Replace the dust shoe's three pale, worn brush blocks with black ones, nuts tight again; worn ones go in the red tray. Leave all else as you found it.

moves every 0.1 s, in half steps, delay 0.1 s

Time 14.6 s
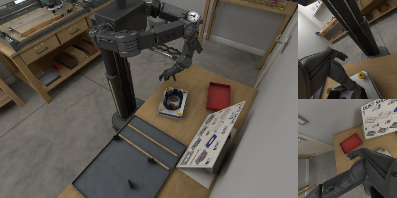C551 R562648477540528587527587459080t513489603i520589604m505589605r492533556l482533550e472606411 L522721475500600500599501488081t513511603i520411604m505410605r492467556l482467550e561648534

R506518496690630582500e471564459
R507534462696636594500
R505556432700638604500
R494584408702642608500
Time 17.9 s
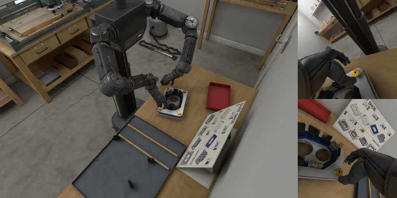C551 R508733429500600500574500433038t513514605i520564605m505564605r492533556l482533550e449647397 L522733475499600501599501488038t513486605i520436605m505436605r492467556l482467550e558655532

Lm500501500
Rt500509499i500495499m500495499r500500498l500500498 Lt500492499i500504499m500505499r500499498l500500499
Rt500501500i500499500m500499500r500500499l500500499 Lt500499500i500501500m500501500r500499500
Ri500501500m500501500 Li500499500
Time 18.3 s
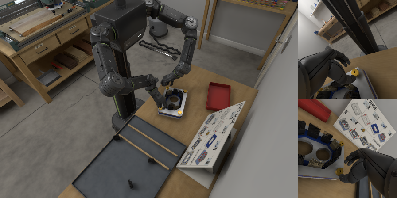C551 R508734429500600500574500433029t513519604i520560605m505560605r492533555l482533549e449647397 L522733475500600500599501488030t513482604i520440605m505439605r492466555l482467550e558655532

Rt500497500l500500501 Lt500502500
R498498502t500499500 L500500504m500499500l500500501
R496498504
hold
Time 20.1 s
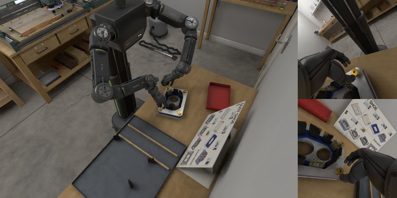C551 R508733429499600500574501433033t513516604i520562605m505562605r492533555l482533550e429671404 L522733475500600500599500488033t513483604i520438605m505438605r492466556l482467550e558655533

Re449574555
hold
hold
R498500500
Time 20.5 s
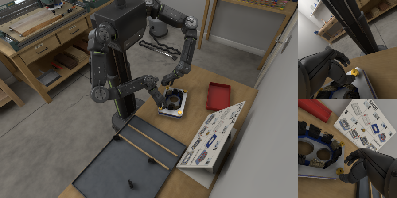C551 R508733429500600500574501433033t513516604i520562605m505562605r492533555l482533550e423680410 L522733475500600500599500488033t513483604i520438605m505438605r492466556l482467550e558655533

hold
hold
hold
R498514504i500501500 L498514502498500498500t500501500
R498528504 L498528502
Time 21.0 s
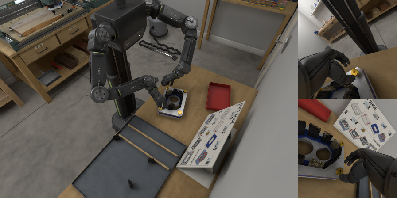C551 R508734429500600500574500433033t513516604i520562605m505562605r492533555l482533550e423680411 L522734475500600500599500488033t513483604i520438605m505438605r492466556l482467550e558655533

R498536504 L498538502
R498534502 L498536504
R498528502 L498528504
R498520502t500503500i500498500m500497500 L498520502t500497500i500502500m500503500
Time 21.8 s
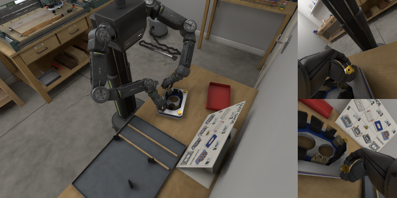C551 R508741429500600500574500433023t513522604i520558605m505557605r492533555l482533550e423682413 L522741475500600500599500488024t513479604i520442605m505444605r492466556l482467550e556659532

R498500502500486498500t500504500i500495500m500499500 L498498502500488500500i500504500m500505500
R498498502500472500500t500504500i500495500m500501500 L498498502500472500500t500501500i500504500m500503500e508496518
R498498502500456500500t500503499i500499500m500497499 L500498502500456500500i500504500m500500499
R498498502500444500500t500509497i499496498m500493497r500501499l500500498 L500498502500444500500i500505500
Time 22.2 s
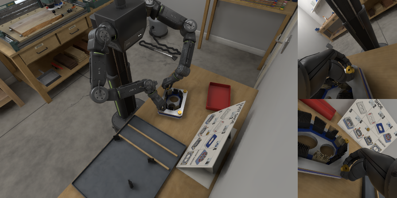C551 R508741430500600500581500442019t513524605i520554606m505557606r492533555l482533550e421681411 L522741475500600500600500499021t513480604i520447605m505446606r492466556l482467550e557659534

R500498500500438500500t501514495i499493497m500489496r500500497 L500498502498438500500t500497499i500501499m500503499
R500498500500434500500t500516495i499492497l501500498 L500498502498434500500t501490498i499504498m500507498r500500498l500500498e513492546
R500498500500432498500r500500498l501501498 L500498502498432500500t501484496i498506498m499510497
R498498500500432498500r500500498 L500498502498432502500t502482495i498508498m499511496r500500497l501500498
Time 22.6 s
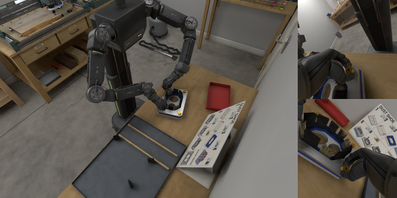C551 R508741429500600500596500472016t514525604i520553605m505555605r492534552l482533547e419674406 L522741475501600500595499532018t513477604i520448605m505446605r492466554l482467549e559658541

R500498500500432498500r500500498l500500498 L500498502498432502500t501484495i499508497l501499498
R500498500500432500500t499513496i499495499m499492497r500500498l500500498 L500500502500432500500r500500498e512474522
R500498502500432500500t499515495i499494499m499491497r500500498 L500500502500432500500i499508497r500500498l500500498
R500498500500434500500t499516495r500500498l500500498 L500500502500434500500r500500498l500500498
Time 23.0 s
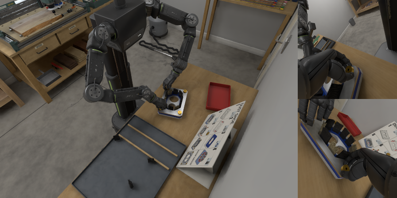C551 R508741430500600500600500508016t514525604i520553605m505555605r492534550l482534545e421667402 L522741475501600500577499564016t513476604i521448605m505446605r492466552l482466547e561655545

R500498502500434500500i499494498r500501498 L498498504498434502500
R500498500500434500500l500501498 L498498504498434502500r500500498l500500498
R500498500500432500500 L498498502498434502500
R502498500500434500500 L498498502498432500500
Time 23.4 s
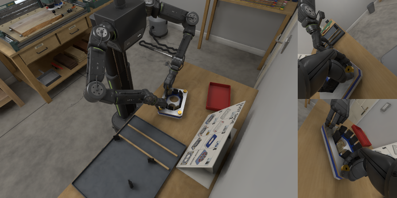C551 R507741429500600500590500543015t515526604i520553605m504554605r492534548l482535543e427659397 L521741475500600501551500586017t512476604i520449605m504446605r492466550l482466544e561657551

R502498500500432500500t498515495r500501499 L500498502498430500500r500499498l500499499
R502498502498432500500 L502500504498430498500
R502498504500430502500 L502500504498430498500
R502498504500430502500t495514495i498492498r499501500 L504500504498430498500
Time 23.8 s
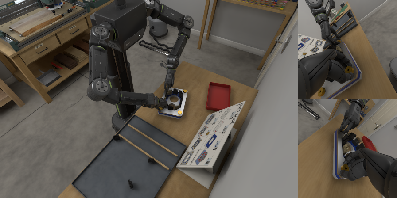C551 R507741429501600499570500571015t516526604i520554605m504554606r492535547l482535543e432656397 L521741475500600500517500598016t511476604i520449605m504446606r492465548l482465544e554670561

R500498504500430502500 L502498504498430498500
R500498504500430500500e544514511 L502498504500430498500t504485496i498507498m500511495r500499499l500500499
R500498504500432500500 L502500504500430498500e456554507
R500498504500432500500 L502500504500430500500
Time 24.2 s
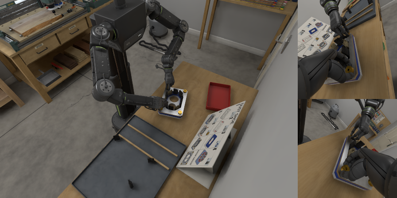C551 R508741429501600500540500592016t513525604i519553605m504555605r491536547l482535543e438658398 L521741475500600500481500598016t512475604i520448605m505446606r492464547l482465543e547679566

R500498504500432502500 L502500502500430500500
R500498504500432502500 L500500502500432500500
R500498504500442502500 L500500502500442500500
R500498504500454502500 L500500504500454500500
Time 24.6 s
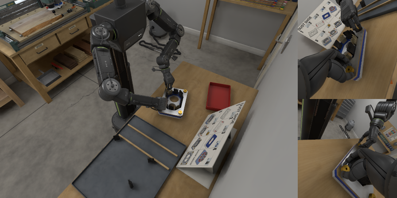C551 R508741429501600500506500600016t512525604i519552605m504555605r491536547l482535543e445660400 L522741475500600499448501586016t513476604i520447605m504446605r492464547l481465543e540686565

R500498504498470502500 L498500504502470500500
hold
hold
Lt501490498i499506498m501508497
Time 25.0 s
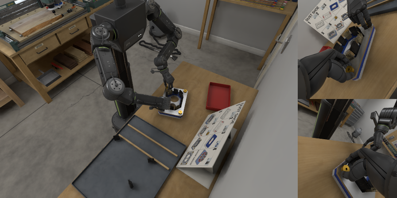C551 R508741429500600500494500600016t512525604i519552605m504555605r491536547l482535543e448660401 L522741475500600500438500578016t513476604i520448605m504446605r492464547l481465543e537689563

R498498504500498500500t497510497i500497499m501493497 Lt501489497i498507498m501509496
Lt502487496i498508498m500510496
Lt502484495i498509497m500511495
Rt498511497m500494498
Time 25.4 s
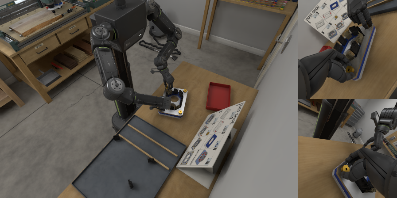C551 R508741429501600500493500600016t511524604i520552605m505555605r491536547l482535543e448660401 L522741475500600500437500578017t513476604i520448605m505446605r492464547l481465543e537689563

Lt501487496i499507497m500509496
Lt501486495i498508497m500510495
Rt500509497i500498499m500495498 Lt501488497i498506498m500508497
Rt500503500i500499500m500498500 Lt500496499i499502500m500503499
R500498502500502500500t500499500i500501500m500501500 L500498502500502500500t500501500i500499500m500499500
R498492502500506500500t500499500i500501500m500501500 L500492502500506500500t500501500i500499500m500499500
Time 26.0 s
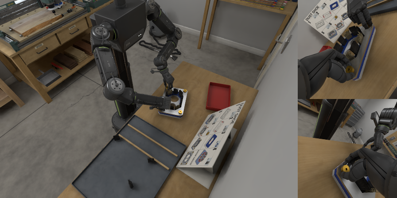C551 R508741429500600500493500600018t511523605i520552605m506556606r491536547l482535543e448660401 L522741475500600500438500578019t513477604i520447605m505445605r492464547l481465543e537689563

R498486502500514500500t500498500i500502500m500502500 L500486502500514500500t500502500i500498500m500498500
R498478502500526500500t500498500i500503500m500502500e480482486 L500478500500526500500t500502500i500498500m500498500e528474505
R498474502500544500500t500495500i500506500m500505500r500499501l500500501 L498474500500544500500t500505500i500494500m500494500r500501501l500500501e540460509
R500476502500572500500t501496500i500506500r500499504 L498476502500574500500t500504500r500502503e558438513
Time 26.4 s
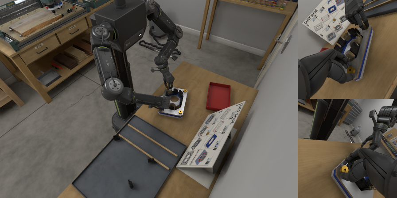C551 R508738430500600500505500600025t511520604i520556605m506559606r491536548l482535543e445658400 L522738475500600500447500585025t513480604i520443605m505442606r492464547l481465543e541686564

R500478500500600500500r500499503l501498504 L498480502500602500500m501496500r500501505l500501503e572418511
R500484500500620500500r501498503l500499503 L500482502500620500500r500501504l501502505e582400498
R500486498500628498500r500499504l501499504 L500484504500628500500e584386476
R500488502502624498500i500501500r500500504l500499503e440476487 L502486504498624502500r500500502l500500503
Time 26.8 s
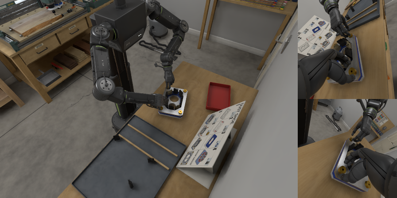C551 R508736429499600498558503582031t512518604i520560605m506562606r492533552l482533547e435654396 L521736475501600501502499600031t513483604i520439605m506438606r492466552l482467547e552673564

R500488508504616496500l501499502e432514501 L504488502498616502500r500500502l500500501
R500490510504612494500r500500502l500500501e426550515 L506492502498610502500l500500501e556382411
R500494508502614494500l500500501 L510494500500610500500r500500502l500500501e536410409
R502496500500618494500 L510498500500614500500
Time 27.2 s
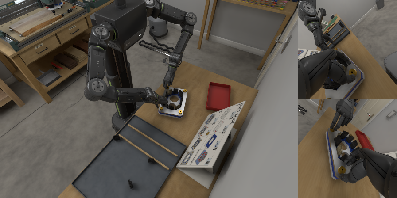C551 R508735430498600500594502534031t512517604i520561605m506562606r491534555l482533549e425658397 L521735476501600500560499580032t513483604i520439605m506438606r492466554l482467549e561656553

R504500496498628494500 L506498498500622502500
R506504496498634494500 L498502498500630504500l501500501
R504508496498640496500 L496506498500636506500e476524406
R502512498496634496500 L494512498500632504500
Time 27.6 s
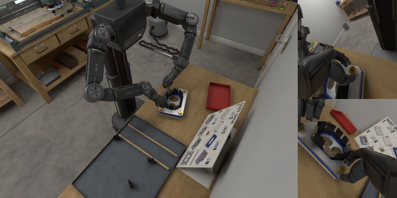C551 R508736430499600501595502468031t512517604i520561605m506562606r491534556l482533550e421671404 L522736476502600500596498527032t513483604i520439605m506438606r492466555l482467550e560656542

R500518498496602496500 L496518498500598504500
R498524500 L496520498500560502500
R498524502e514524518 L496520502
R498520502498510500500t500503500i500498500m500496499 L496516502t500498500i500503500m500504500
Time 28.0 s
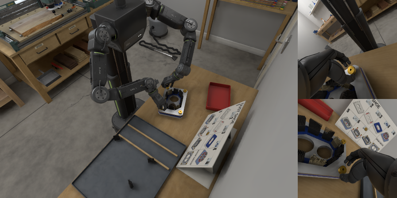C551 R508739429501600501573500432031t512517604i520561605m506562606r491534556l482533550e424681411 L522739475500600499599499485032t513483604i520439605m506438606r492466555l482467550e557659532

R498510502t500505500i500496500m500494499 L498512502t500496500i500505500m500506500
Rm500494500 L500506502500500500500t500496500i500506500m500506500
Rt500504500i500496500m500495500 Lt500496501i500506500m500506500
R498500502500498500500t500504500i500496500m500495500 L498500502500496500500t500497501i500506500m500504500
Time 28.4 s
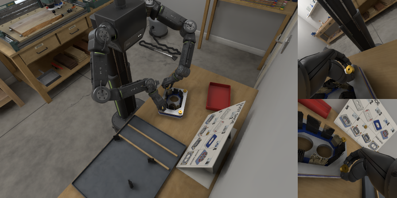C551 R508741429500600500572500430022t512522604i520557605m506555606r491534556l482533550e425681411 L522741475500600499599500483022t513479604i521445606m506444606r492466555l482467550e556660532

R498500502500486500500t500499500m500499500 L498498502500486500500t500496500i499501500m500501499
R498500502500470500500t500501500i500500501m500499500 L500498502500470500500t500498499i499503499m500503499
R498500502500446500500t501507498i499498499m500496498r500500499 L500500502500446500500t500491497i499505498m499506498r500500499l500500499e513496538
R498500502500424500500t501514496i499495498m499492497r500500497l501501498 L500500502500424500500t501485496i499509498m499509497r500500497l500500498
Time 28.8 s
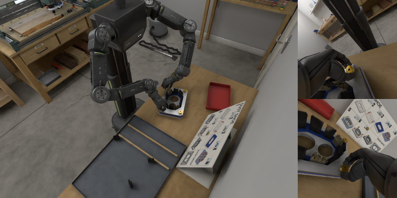C551 R508741429500600500580500440020t513523605i520556605m506555606r491534555l482533550e423679409 L522741475500600500600500496019t512477604i520446606m506445606r492466555l482467550e557660534

R498498502500408500500t501518494i499492497m499490496 L500498502500408500500t502481494i498511497m499511496
R498498502500400500500 L500498502498400500500l500500498e519484566
R498498502500398500500t500516495r500500498l500500498 L500498502498398500500r500500498l500500498
R498498502500398498500m500490496r500500498e523422456 L502500502498396500500r500500498
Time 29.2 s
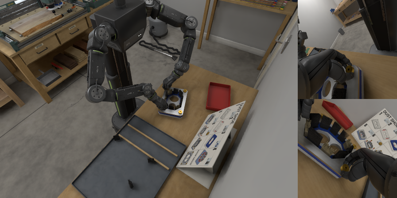C551 R508741429499600500599501486017t513525604i520554605m505554605r492534552l482533547e421670403 L522741475502600500590498544016t512476604i521447606m505447605r492466552l482467547e560658544

R498498502502398498500r500500498l500500498 L500498502498396502500i498511496r500500498l501500498e511484546
R498498502502398498500 L496498502496398504500e493526566
R498498498502404500500r500500498l500501498e581406464 L494498502496404504500r500500498l500499498
R500496494498410500500e570438481 L496498500496408502500
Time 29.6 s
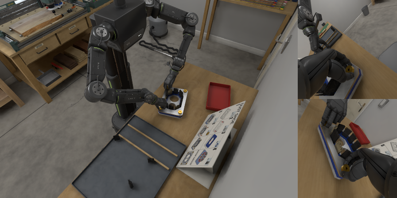C551 R508741430500600500592500540016t512525604i520554604m504554605r492534550l482534545e429657397 L522741475501600501554499584016t511477604i521449605m505448605r492466550l483466545e560659553

R500496494498412500500 L498498502496406500500t504481494i498508497m500507497r500499498l500500498
R500498498498406498500t499515495r500501498l500501498 L500498502496402498500
R500498502502400500500 L500498500498396498500
R500498504504396500500t496513496i498491498 L502498500498394498500t506482494i498509497m500510496r499499499l500499499
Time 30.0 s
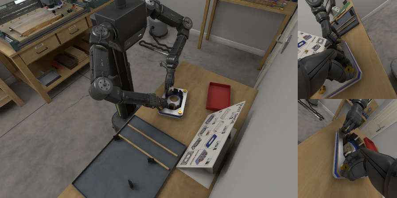C551 R508741429500600498563501578016t515526604i521556605m504555606r492534548l482535543e435655397 L522741476500600501508499600016t511476604i521447605m505446606r492465548l482466543e551674564

R500498504502394500500e566522521 L502498500498394498500e428582517
R500498504502394500500t496514495r500501499 L502498502498394498500
R500498502500408500500 L502500502498406498500
R500498502500430502500 L502500502500426498500
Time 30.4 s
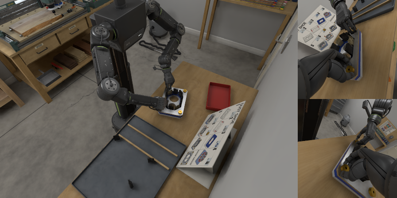C551 R508741429501600500513500599017t512525604i520554605m505554605r492535547l482535543e445658400 L522741475500600500456500590016t513476604i521447605m505447606r491465547l482465543e541686566

R500498502500454502500i499494499r500501500 L500498502500452498500t502483494i498511496m500508496r500499499
hold
L500498502500488500500
R498498504t499513496i499496498m500491496
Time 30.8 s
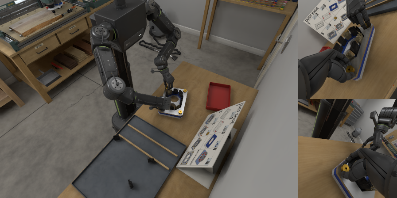C551 R508741429500600500494500600017t512525604i520554605m505554605r492536547l482535543e449659401 L522741475500600500438501579016t514476604i521447605m505448605r491464547l482465543e536690565

Rt499510497i500497499m500492497
hold
L498498502
Rt499511497 Lt501482494m500507497
R498498502t499508498i499498499m500495498 Lt500487497i498507498m500505498
Rt500502500i500499500m500498500 Lt500496499i499502499m500502499
R498496502500502500500t500499500i500501500m500501500 L498498502500502500500t500501500i500499500m500499500
R498490502500506500500t500499500i500502500m500501500 L498492502500506500500t501501500i500499500m500499500
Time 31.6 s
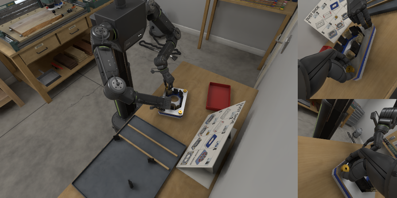C551 R508741429500600500494500600019t512523604i520554605m505555606r492536547l482535543e449659401 L522741475500600500438500578018t513477604i521446605m504447605r491464547l482465543e536690565

R498484502500514500500t500498500i500502500m500502500 L498484502500514500500t501502500i500499500m500499500
R498478502500528500500t500498500i500503500m500503500 L498476502500528500500t500502500i500498500m500498500
R498474502500546500500t500496500i500505500m500505500r500500501l500500501e464480483 L498474502500546498500t500505500i500493500m500493500r500500501l500500501e542460509
R498476500500576500500r500499504l500499503e442476477 L498476502500576500500t499504500i499494500r500501503l500501503e562438513
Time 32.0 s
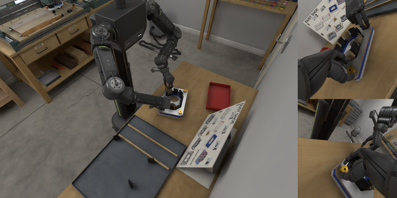C551 R508738429500600500502500600024t512521604i520557605m505558606r492536547l482535543e446657400 L522738475500600500445500583023t514479604i521444605m504444606r491464547l482465543e539687566

R498480500500602500500t501497500r500499503l501497504e428470475 L500480502500602500500m501496500r500502506l500502505e578416509
R498484500500618498500t501499500r500498505l500499503e426466475 L500484502500620500500r500501504
R500486500500624498500m501500499r500500503 L500486502500624500500l500500503
R500488504502618496500r500500503l500500501e452466485 L502488502500618502500r500500502l500500502
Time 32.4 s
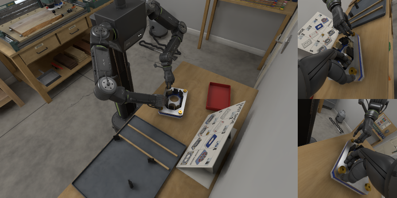C551 R508736429499600498551502586030t512518604i520560605m505561606r492534552l482533546e436652396 L521736475501600501494500600031t513483604i520439605m505439606r492466552l482467547e551674566

R498490508504610496500r500500502l500500501e444504497 L502490502500610502500
R498490512506604496500r500499502l501499503e430546511 L506492502500604502500l501500501
R500494510504610496500 L506494502500608502500r500500502l501500501e538418419
R502496502500620496500 L506496500500616500500
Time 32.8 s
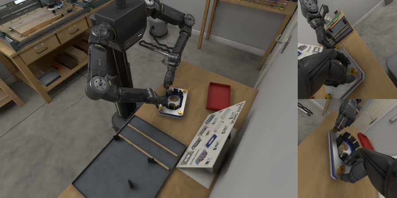C551 R508735430498600500590502543030t512518604i520560605m506561605r492534555l482533549e427655396 L521735476501600501552499586032t513483604i520439605m505439606r492466554l482467549e560659556

R504500496498632494500 L504500498500626502500
R504502494496638494500 L500502496498634504500
R504508494496640494500e511596554 L496506498500638506500
R502512496496634496500e535586553 L494510498500632506500
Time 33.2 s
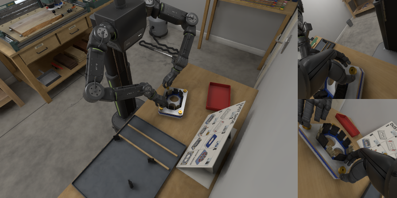C551 R508735430498600501598502478030t513518604i520561605m506561605r492534555l482533550e422670403 L522736476502600500593498536032t513483604i520439605m505439606r492466555l482467550e559658544

R500520498496600496500e537564541 L496518500500598504500
R498524500498562498500 L496522500500560502500
R496524502 L498522502
R498518502t500503500i500498500m500498500 L498518502t500497500i500503500m500504500
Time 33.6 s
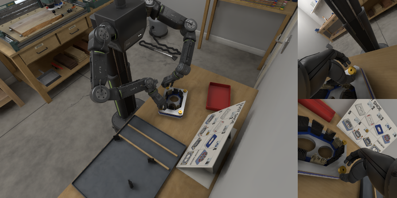C551 R508739429501600501574500433030t513518604i520561605m506561605r492534555l482533550e426678408 L522739475500600499599500487032t513483604i520439605m505439606r492466555l482467550e556661533

R498510504498502500500t500505500i500496500m500496500 Lt500495500i500505500m500506500
Rt500505500m500496500 Li500505500m500506500
R498502502t500505500i500496500m500496500 Lt500496500i500506500m500506500
R498500500500498500500t500504500i500496500m500496500 L498500502500496500500t500496500i500506500m500501500
